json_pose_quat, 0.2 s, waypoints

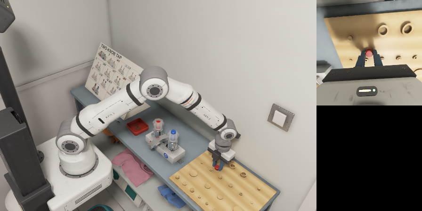R 528 -391 879, -1 1 -100, 0 -100 -1, 23. Base. Camera -249 -807 1873, 54 57 -62, 74 -68 2
{"arm": {"position": [0.528, -0.391, 0.879], "rotation": [0.003, -1.000, 0.002, 0.005], "gripper": 0.023}, "base": [0.000, 0.000, 0.000]}

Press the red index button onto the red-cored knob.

{"arm": {"position": [0.529, -0.391, 0.887], "gripper": 0.000}}
